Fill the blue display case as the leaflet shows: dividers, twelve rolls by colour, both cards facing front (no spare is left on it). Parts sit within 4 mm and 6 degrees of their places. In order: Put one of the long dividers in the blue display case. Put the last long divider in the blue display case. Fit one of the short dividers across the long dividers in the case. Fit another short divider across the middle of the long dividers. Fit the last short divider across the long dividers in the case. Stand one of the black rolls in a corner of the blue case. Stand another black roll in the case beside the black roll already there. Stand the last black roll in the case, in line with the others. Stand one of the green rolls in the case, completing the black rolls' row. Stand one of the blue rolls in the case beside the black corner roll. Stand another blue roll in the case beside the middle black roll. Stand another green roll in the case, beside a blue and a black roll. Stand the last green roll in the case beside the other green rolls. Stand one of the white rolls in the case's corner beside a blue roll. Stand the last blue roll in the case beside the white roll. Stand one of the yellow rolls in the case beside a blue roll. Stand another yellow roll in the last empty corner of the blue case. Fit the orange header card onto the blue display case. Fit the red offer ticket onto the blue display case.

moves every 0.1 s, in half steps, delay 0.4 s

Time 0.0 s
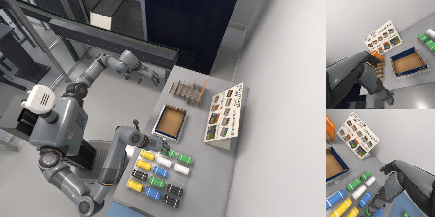C560 R496730325500600500600500496096t517487622i529606624m506607625r482607621e426722257 L480730429500600500400500505096t517513622i529394623m506393625r482393621e397734477

hold
R500496500 L500496500
R500488500e500488500 L500488500e500488500
R500476500e500476500 L500476500e500476500
R498464499e500466500 L498464499e500466500
R498456499e502460501 L498456499e503458499
R498450499e501454503 L498450499e503452499
R500454500e500456500 L500454500e500456500
R500456500e500456500 L500456500e500458500
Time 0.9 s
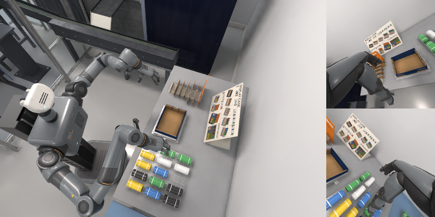C560 R496726325500600500600500495096t517487622i529606624m506607625r482607621e426720257 L480726429500600500400500505096t517513622i529394623m506393625r482393621e397731477

R500454500e500456500 L500454500e500456500
R500456500e500456500 L500454500e500456500
R500458500e500456500 L500458500e500458500
R500458500e500458500 L500460500e500458500
R500458500e500460500 L500460500e500460500
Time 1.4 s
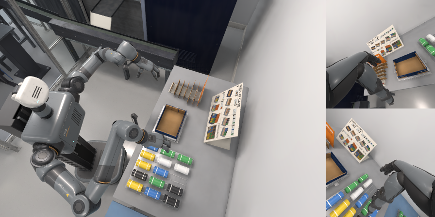C560 R496713324500600500600500495096t517487622i529606624m506607625r482607621e427708257 L480713429500600500400500505096t517513622i529394623m506393625r482393621e398719477

R500460500e500460500 L500458500e500460500
R500458500e500458500 L498456499e500458500
R498458499e500458500 L498458499e500458500
R498460499e500460500 L500460500e500460500
R500462500e500460500 L500462500e500460500
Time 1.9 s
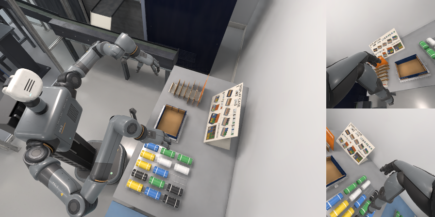C560 R496701325500600500600500495096t517487622i529606624m506607625r482607621e427696257 L480702429500600500400500505096t517513622i529394623m506393625r482393621e398707477

R500462500e500460500 L500462500e500460500
R500466500e499464497 L500466500e497464501
R500474500e499470497 L500476500e496470500
Re499486497 L498488499
hold
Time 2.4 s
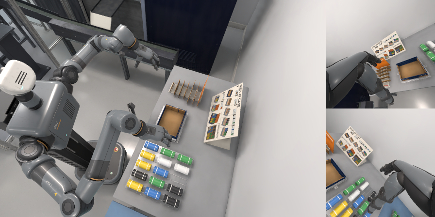C560 R496690325500600500600500496096t517487622i529606624m506607625r482607621e427685257 L480690429500600500400500505096t517513622i529394623m506393625r482393621e398696477

R500500500
hold
hold
hold
R498498499 B500500503
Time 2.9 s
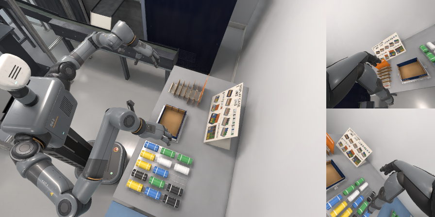C560 R496686325500600500600500496096t517487622i529606623m506607625r482607621e426679257 L479686429500600500400500505096t517513622i529394623m506393625r482393621e397690477

B500500511
B500500523
R500500504 B500500534
L500500506 B500500543
B500500551
R498498504 L497500503 B500500559
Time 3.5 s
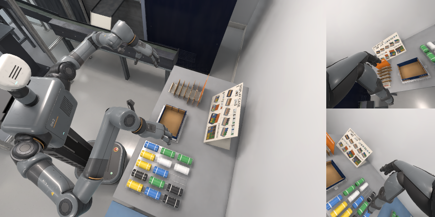C560 R496686326500600500600500497096t517487622i529606623m506607625r482607621e427679258 L479686430500600500400500504096t517513622i529394623m506393625r482393621e396690477

B500500565
L497498501 B500500571
B500500575
B500500578
B500500579
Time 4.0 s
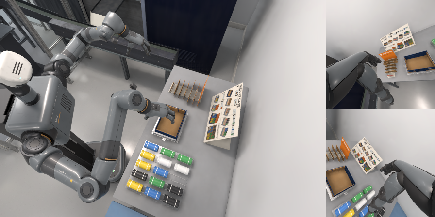C560 R499686352500600500599500514096t517487622i529606623m506607625r482607621e443679273 L464686452500600500401500487096t517513622i529394623m506393625r482393621e374690484

R497498501 B500500580
B500500579
B500500577
B500500572
B500500566
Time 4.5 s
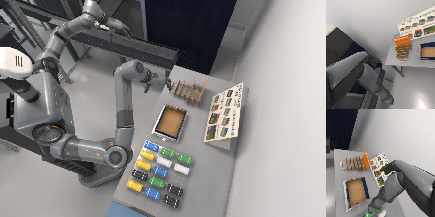C560 R494686395500600500591500541096t517487622i529606623m506607625r482607621e462678303 L432686481500600500408500460096t517513622i529394623m506393625r482393621e337690486

B500500560
R502500496 B500500552
B500500544
L503500497 B500500534
R503500497 B500500525
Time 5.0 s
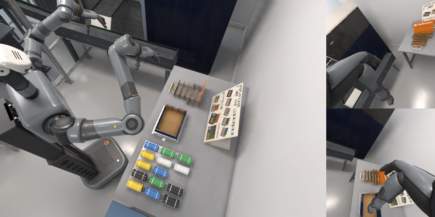C560 R477686434500600500576500565096t517487622i529606623m506607625r482607621e472678337 L393686500500600500423500436096t517513622i529394623m506393625r482393621e301690478

B500500514
R503500497 L505498498 B501500505
R503500497 B506500500
B515500499
L503502503 B525500499
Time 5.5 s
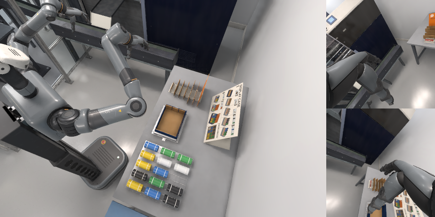C560 R463686453500600500565500576096t517487622i529606623m506607625r482607621e473678357 L371686505500600500434500425096t517513622i529394623m506393625r482393621e282690469

B534500500
B542500500
B549500500
B554500500
B559500501
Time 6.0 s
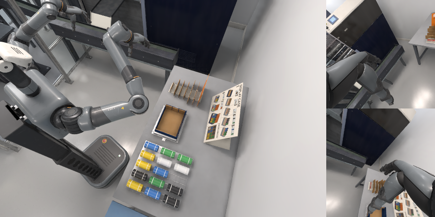C560 R466685457500600501565500576096t517487622i529606623m506607625r482607621e477679362 L373685508500600500435500424096t517513622i529394623m506393625r482393621e285690473

B562500501
B563500500
B563500500
B563500500
B559500501
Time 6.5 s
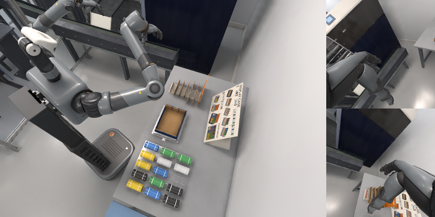C560 R484686479500600500565500576096t517487622i529606623m506607625r482607621e495679383 L391686530500600500435500424096t517513622i529394623m506393625r482393621e303690494

B555500501
B549500500
B542500500
B534500500
B526500500
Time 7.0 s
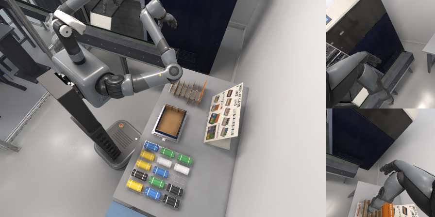C560 R507686506500600500564500576096t517487622i529606623m506607625r482607621e517679410 L414686557500600500435499424096t517513622i529394623m506393625r482393621e325690520

B517500500
hold
B501500496
B500500489
B500500479
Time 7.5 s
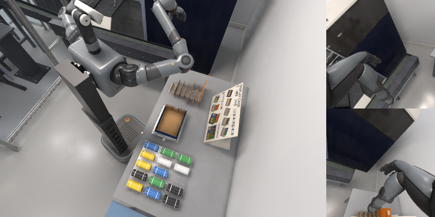C560 R521687523500600500564501576096t517487622i529606623m506607625r482607621e531679426 L428686574500600500435499424096t517513622i529394623m506393625r482393621e339690537

R504502500 B499500469
L510502502 B500500460
R506500496 B500500453
B500500447
B500500441
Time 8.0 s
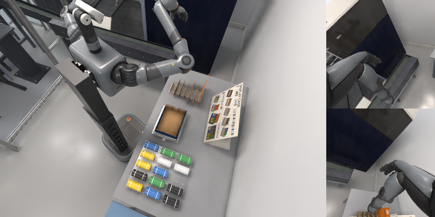C560 R523686520500600500567500575096t517487622i529606623m506607625r482607621e532679424 L432686574500600500433500426096t517513622i529394623m506393625r482393621e343690540

B500500435
L501500498 B500500429
R503502499 B500500425
B500500422
B500500420
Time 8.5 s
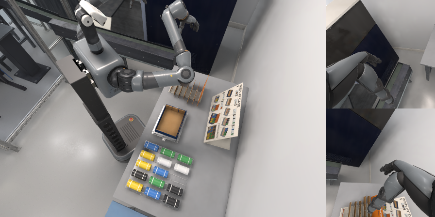C560 R540686497500600500579500561096t517487622i529606623m506607625r482607621e530679400 L460686566500600500420500440096t517513622i529394623m506393625r482393621e366690550

L499498497 B500500418
B500500417
R498498499 B500500418
B500500421
B500500424
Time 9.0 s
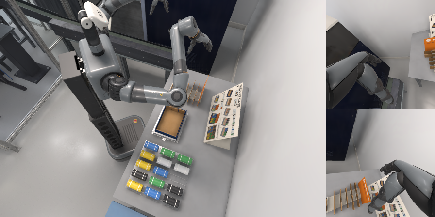C560 R555686457500600500593500536096t517487622i529606623m506607625r482607621e518679367 L498686546500600500407500464096t517513622i529394623m506393625r482393621e403690556

B500500427
B500500432
B500500438
B500500444
L498500504 B500500451
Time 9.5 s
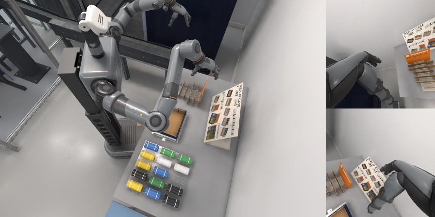C560 R558686410500600500600500507096t517487622i529606623m506607625r482607621e496679336 L530686512500600500400500494096t517513622i529394623m506393625r482393621e443690551

R498500504 L498500504 B500500459
B500500467
B500500476
R501498503 L498500504 B500500484
R502498505
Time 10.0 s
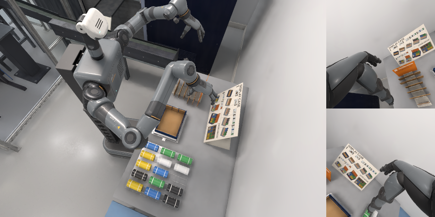C560 R550686376500600500599500484096t517487622i529606623m506607625r482607621e473679318 L547686482500600500401500517096t517513622i529394623m506393625r482393621e471690540

R500500504 L498500504
hold
hold
hold
hold
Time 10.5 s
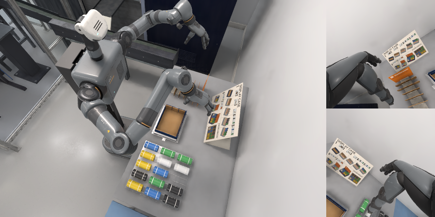C560 R546686365500600500597500476096t517487622i529606623m506607625r482607621e464679313 L551686470500600500403500525096t517513622i529394623m506393625r482393621e480690534

hold
hold
Lr501516502
Lr504543493
Lr505562466
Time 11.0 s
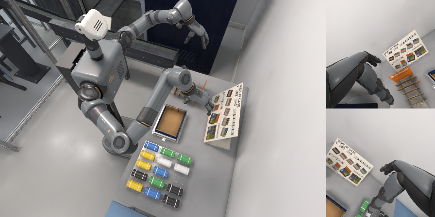C560 R546686365500600500597500476096t517487622i529606623m506607625r482607621e464679313 L551686471500600500403500525096t517513622i529394623m506393625r482393621e479690534

Lr503548449
Lr501523458
hold
Lr500501493
Lr500500495
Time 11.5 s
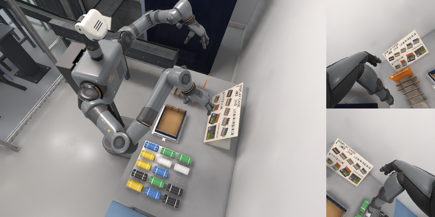C560 R546686365500600500597500476096t517487622i529606623m506607625r482607621e464679313 L551686471500600500403500525096t517513622i529394623m506393625r486437613e479690534

hold
Rr501485501
Rr504457493
Rr505438466
Rr503451449
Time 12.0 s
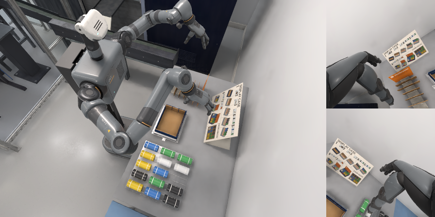C560 R546686365500600500597500476096t517487622i529606623m506607625r482607621e464679313 L551686471500600500403500525096t517513622i529394623m506393625r487460569e479690534

Rr501477457
hold
Rr500499493
Rt500501501i500499501m500498500r500500496 Lt500498501i500501501m500502500
R490512494496492498500t500507502i499493501m500493500 L502514496t500493502i499507501m500507500
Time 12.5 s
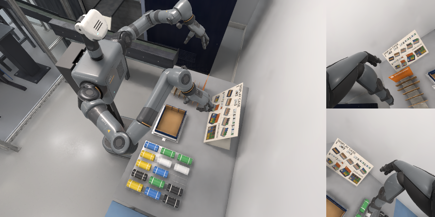C560 R546686365500600500597500476096t517487622i529606623m506607625r487544591e464679313 L551686471500600500403500525096t517513622i529394623m506393625r487460567e479690534

R476526486491482496500t500511502i499489501m500488500 L505530493499502497500t500489502i499511501m500512500
R465538479488476493500t500510501i499486500m500488500 L504544491499504497500t500490501i499514501m500512500
R462546478486470492500t500511500i499488500m500488500 L502554490499504497500t500488500i499512500m500512500
R462558476486468492500t500510500i499488500m500488500 L502566490499504497500t500490500i499511500m500512500
R462564476484468491500t500511500i499494500m500488500 L503574493499504497500t500490500i499511500m500512500
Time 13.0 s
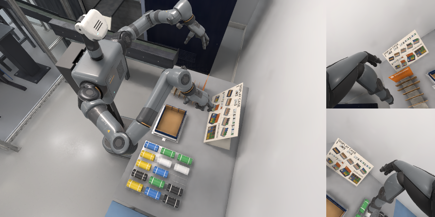C560 R545687365500600499598499478096t517489622i529603624m506605625r487540567e463679312 L551687471500600500403500525096t517511623i529397624m506396625r487460567e479691534

R460572477483468493500t500506500i500495500m500495500 L505584493500504496500t500488500i499512500m500512500
R458578476485468494500t500504500i500496500m500495500 L505590493t500489500i499512500m500512500
R457582474486468492500t500503500e406504470 L502594490499504497500t500490500i499512500m500512500
R457586474484470491500t500504500m500498500 L502598490499504497500t500491500i499513500m500512500
R457590474483470493500t500501500m500499500 L503602493500504496500t500491500i499506500m500511500
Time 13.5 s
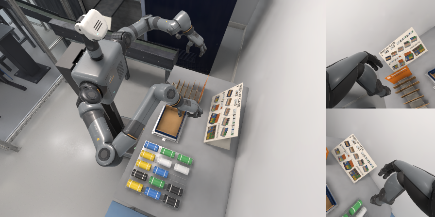C560 R535701358510599487599491506062t517506624i527584625m506585625r487540567e447686301 L552703468502600499404502529061t517494624i527416625m506415625r487460567e474700536

R459592473485468494500t500507500i500496500m500496500r500501498 L505606493t500490500i500505500m500505500
R461594473486468492500t499500500i500499500m500499500r500501500 L506610491499504497500t500498499i500504499
R460594475484468491500t500501500i500501500m500501500 L506610491499504497500t501489497i499508498m500506498r500499498
R462594476483468493500r500500501 L506608491499504497500t500497500i500501500m500502500r500499500
R464592477483468493500 L507606492498504495500t500494499i500502500m500503499r500500499
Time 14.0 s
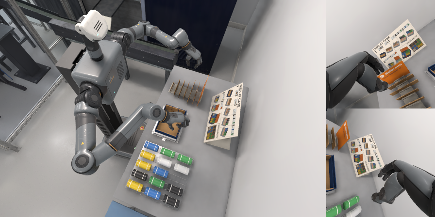C560 R524724351523595477592487537052t517512624i527580625m506580625r487540567e423688294 L553729466505600498405506532028t517478624i525434625m506434625r487460567e466711536

R465590479486468492500 L509606493t499504501i500497501m500498501r500500501
R467584480486468492500 L512602492500502496500t499500500
R471580482483468493500 L515598491500504496500r500500501
R475576481483470493500 L514594493499504497500
R478570485486470492500 L518586492499504497500
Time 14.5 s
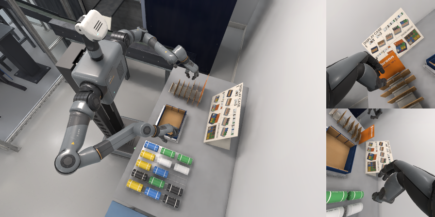C560 R514749345538588473575488566050t517514624i527580625m506580625r487541567e406687293 L555759464508600497407508535014t517469623i525439624m506439624r487459566e460723533

R481562488486468492500 L520578493499502497500t500500501
R486552492485472494500 L513556495
R491544494489478495500 L504532500
R496532498494488498500 L500516500
R500522500498496499500 L499508502
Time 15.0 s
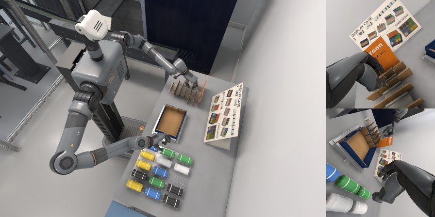C560 R506770340553581474551494586050t517514624i527580625m506580625r487541567e399693295 L559786461510599496408511539016t517469623i525437625m506437625r487460567e459733525

R500516500
R500510500
R500504500 L500500500
hold
hold
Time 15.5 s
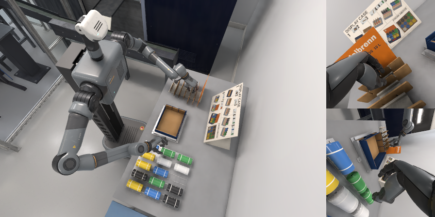C560 R504781339560576477535500594050t517514624i527580625m506580625r487541567e399699296 L560795460511599496409511539016t516470624i525437625m506437625r487460567e459737521

L502512496498502499500
L503524493
L502528494
L501528498t500496500i500503500m500503500
L500524500t500494500i499505500m500505500
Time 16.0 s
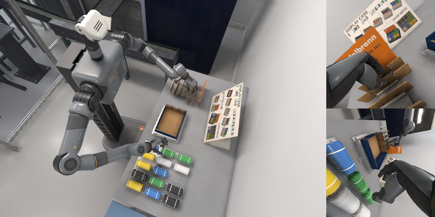C560 R504782339560577477535500594050t517514624i527580625m506580625r487541567e399700296 L560795460511599495409512539016t516470624i525437625m506437625r487460567e459737521

L499518502t500494500i499506500m500505500
L500510500t500494500i499506500m500505500
Lt500494500i499506500m500505500
Lt500498500i499506500m500506500
Lt501493498i500504499m500503499
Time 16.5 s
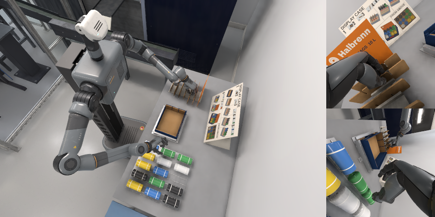C560 R505782339560577477535500594050t517514624i527580625m506580625r487541567e399700296 L561802459511599495409512539009t516466624i525441625m506440625r487460567e459739518

Lt503480492i499509496m500507496r500500498
Lt505469485i499514492m500511492r500500497
Lt505466483i499517492m500513492
Li499518492m500514492r500500497
Lr500500497
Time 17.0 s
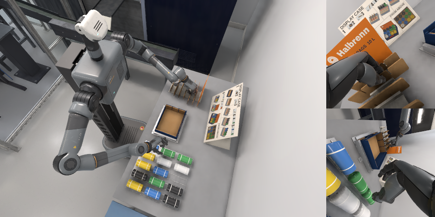C560 R504782339560577477535500594050t517514624i527580625m506580625r487541567e399700296 L561803459511599495409512539000t516462624i524446626m506446625r487460567e459740518

L502492501
L502482501r500500497e503488508
L501466498e503482514
L499454497
L492446493r500499497
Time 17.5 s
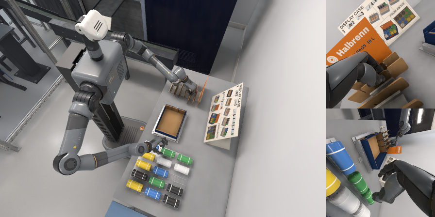C560 R504782339560577477535500594050t517514624i527580625m506580625r487541567e399700296 L561803459511599495409512539000t516460623i524446625m506447624r487459562e459740518

L486442486
L478444469
L472450456
L467456443i498519491r500499499
L461462432
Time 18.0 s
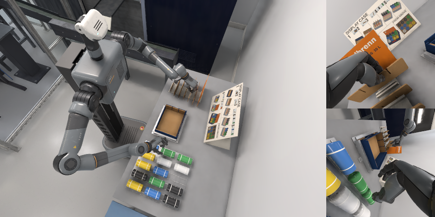C560 R505782339560577477535500594050t517514624i527580625m506580625r487541567e399700296 L560792458511599495409512539000t516459623i524446625m506446624r487459558e459736521

L457468420
L455472415
L453478409
L452484407
L452488405e516526446
